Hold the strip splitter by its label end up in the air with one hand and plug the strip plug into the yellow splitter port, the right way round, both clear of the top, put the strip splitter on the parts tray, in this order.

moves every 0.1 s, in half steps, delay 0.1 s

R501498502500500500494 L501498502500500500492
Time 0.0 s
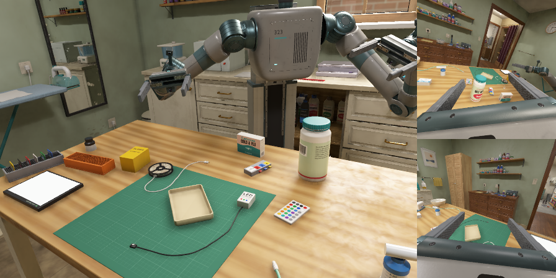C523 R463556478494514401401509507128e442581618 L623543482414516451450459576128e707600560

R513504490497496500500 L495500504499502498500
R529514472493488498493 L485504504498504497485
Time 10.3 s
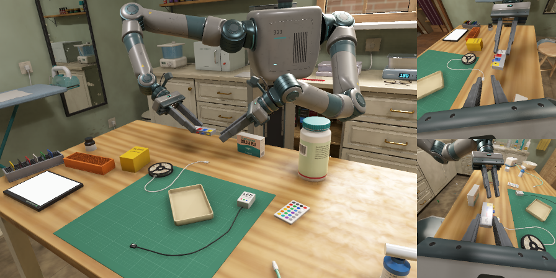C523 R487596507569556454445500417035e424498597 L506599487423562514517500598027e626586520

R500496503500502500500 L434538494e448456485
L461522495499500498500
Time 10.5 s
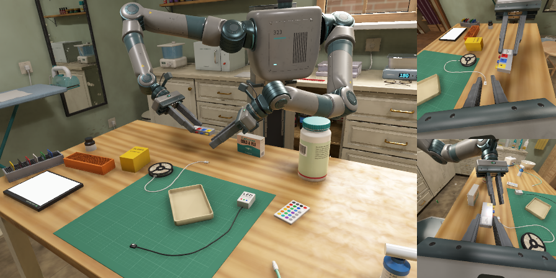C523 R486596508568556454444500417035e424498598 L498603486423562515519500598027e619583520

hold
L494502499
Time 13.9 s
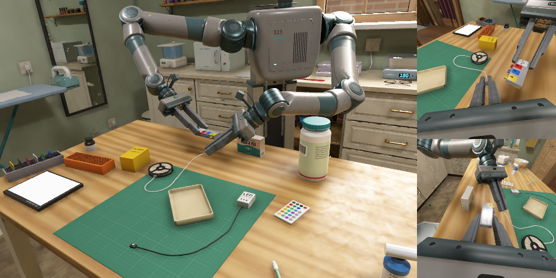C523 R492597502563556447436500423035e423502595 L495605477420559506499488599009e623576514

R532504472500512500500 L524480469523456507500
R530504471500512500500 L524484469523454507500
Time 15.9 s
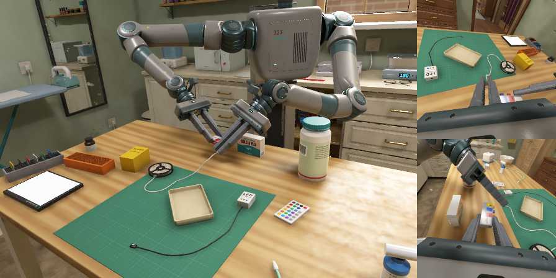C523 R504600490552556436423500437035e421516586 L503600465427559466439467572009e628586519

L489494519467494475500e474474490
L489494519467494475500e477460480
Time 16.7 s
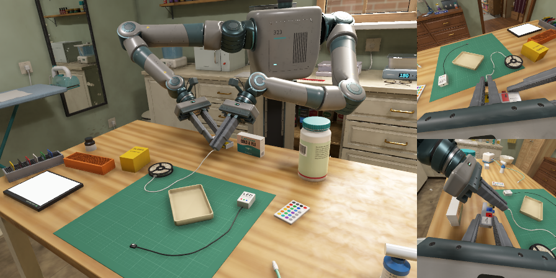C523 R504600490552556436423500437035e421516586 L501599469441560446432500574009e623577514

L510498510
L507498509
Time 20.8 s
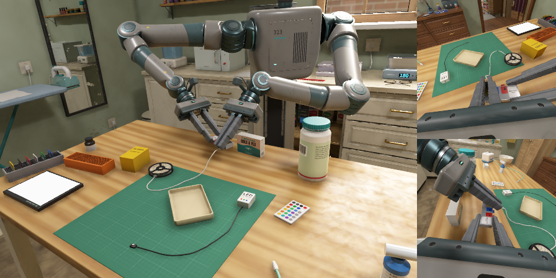C523 R504600489552557436422500437035e421516586 L504599472441561446433500574009e627577514

hold
L504494502
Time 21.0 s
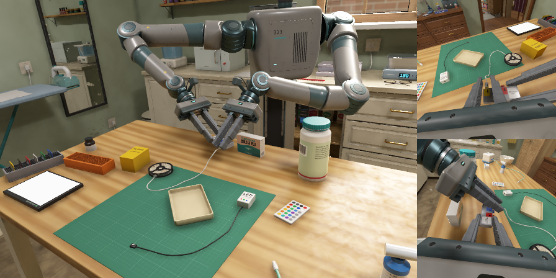C523 R504600490552556436423500437035e421516586 L504599471441561446433500574024e626577514

L509484508
L518468516
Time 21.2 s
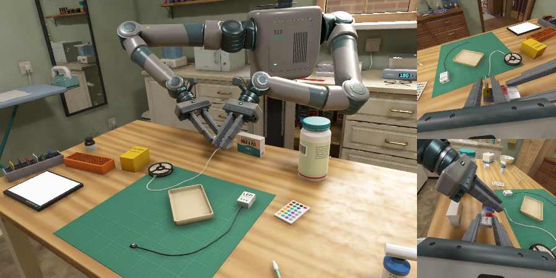C523 R504600490552556436423500437035e421516586 L504599471441561446433500574024e626577514

L536446533
L556428548
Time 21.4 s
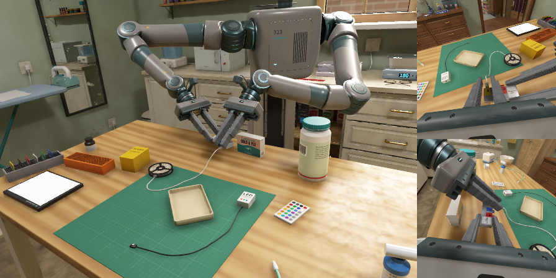C523 R504600490552556436423500437035e421516586 L505597473441561446433500574024e627577513

L574422561e551480480
R502498499 L586424570500500500509
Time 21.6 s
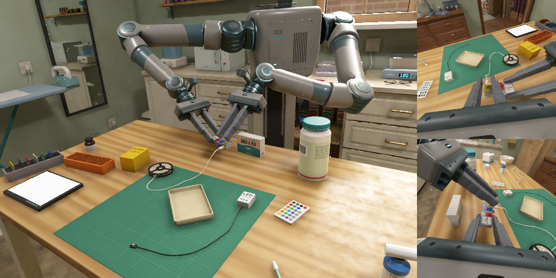C523 R504600490552556436423500437035e421516586 L510591476441561446433500574024e630576512

R494498479498504501500 L594430576
R486498453498508501500 L595438578500500500513
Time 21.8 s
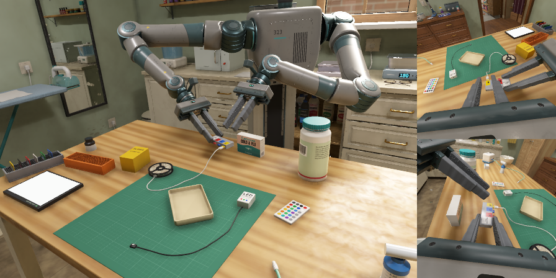C523 R504600489552556436423500437035e421516586 L516585482441560446433500574033e634574511

R474496419500512500500 L594444574
R467494394500516500500 L585450568500500500509
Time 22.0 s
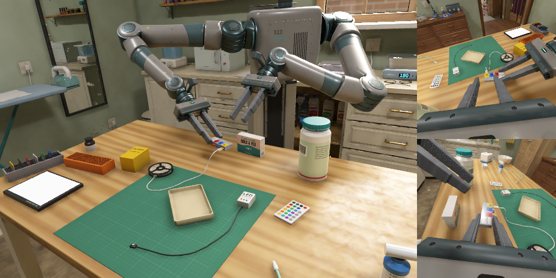C523 R502600486551556435421500438035e421516585 L523581488441560446433500574042e639574510

R462494377500520500500 L572458555
R459494371498522501500 L556466545502500499509
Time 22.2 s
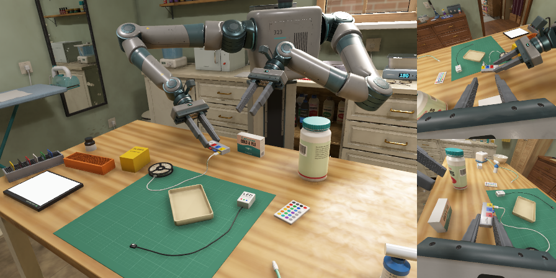C523 R500600477548557433419500441035e421517580 L530577493441560446433500574051e643573510

R457492368498522501500 L536478530
R457492368498522501500
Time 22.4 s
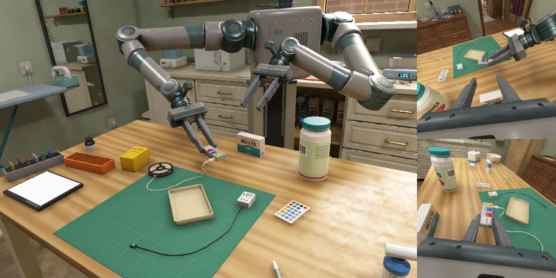C523 R496600467544557431416500446035e421520575 L534574496441560446433500574060e645573509

R457492368500522500500
R457492368500522500500
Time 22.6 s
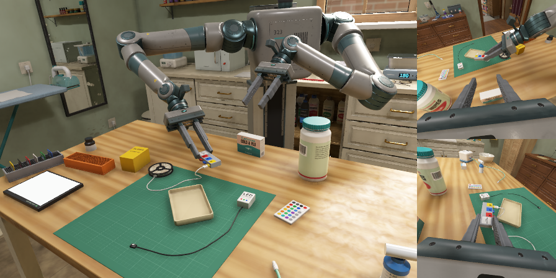C523 R493599457540557428413500451035e422524570 L536574497441561447433500574060e646572509

R457494368498522501500
R459500371498522501500
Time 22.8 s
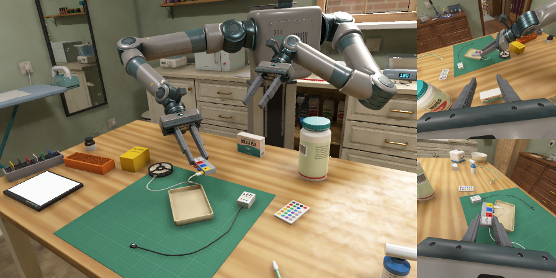C523 R490599449537557427411500455035e423529565 L536574497441561447433500574060e646572509

R463518386498518501500
R471536408498516501500
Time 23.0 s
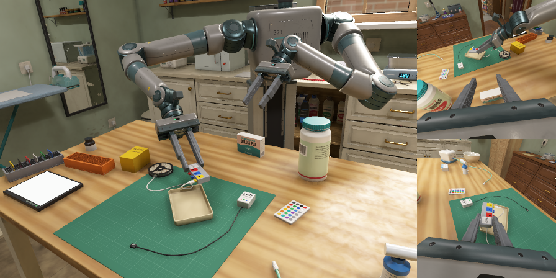C523 R486600436532557424408500461035e425535560 L536574497441561447433500574060e646572509

R480548439
R491550469
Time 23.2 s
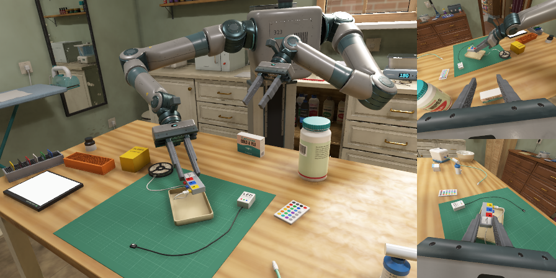C523 R484603429529557423407500464035e427539555 L536574497441561447433500574060e646572509

R497536490
hold
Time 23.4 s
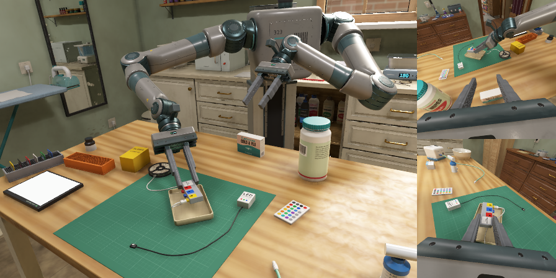C523 R483606426528557423406500466035e429543552 L536574497441561447433500574060e646572509

hold
R501500502
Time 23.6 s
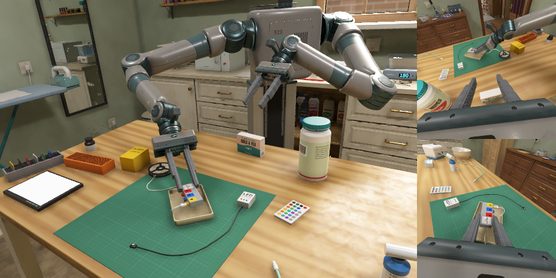C523 R483608426528556422406500466035e429544552 L536574497441561447433500574060e646572509

hold
hold
R509504495502508499500e507510487
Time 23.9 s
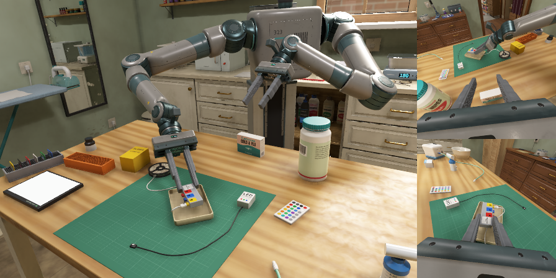C523 R483609426528556422406500466035e429544552 L536574497441561447433500574060e646572509

R514508489502514499500
R518516484500520500500
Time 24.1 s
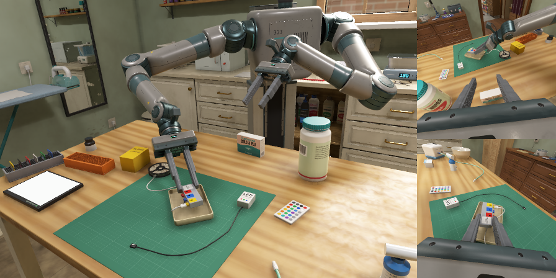C523 R483609426527557422406500467035e429545552 L536574497441561447433500574060e646572509

R515522483500520500500
R511524489
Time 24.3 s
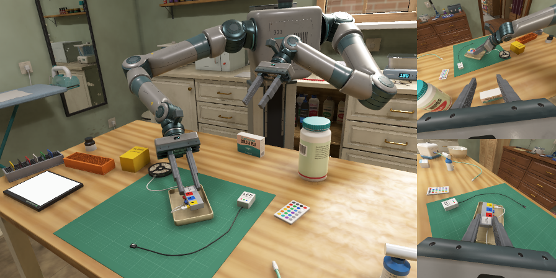C523 R484610424524557421404500471035e430547550 L536574497441561447433500574060e646572509

R506522495
R503516500
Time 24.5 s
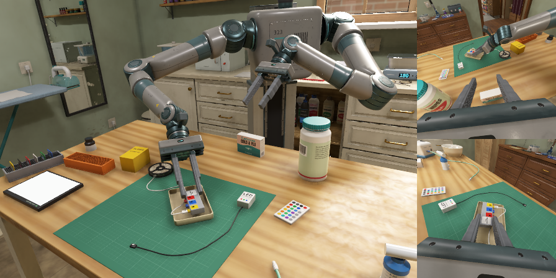C523 R485612423520557420403500476035e432550548 L536574497441561447433500574060e646572509

R501510502
hold
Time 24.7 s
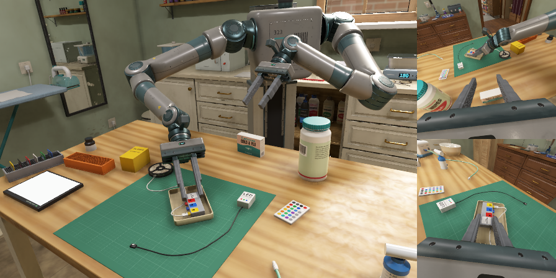C523 R485614423519557420403500477035e432552548 L536574497441561447433500574060e646572509

hold
hold
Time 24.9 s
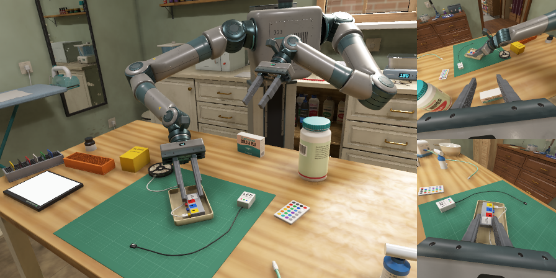C523 R485614423519557420403500477035e433552548 L536574497441561447433500574060e646572509

R501502502500500500510
R502502503500500500509
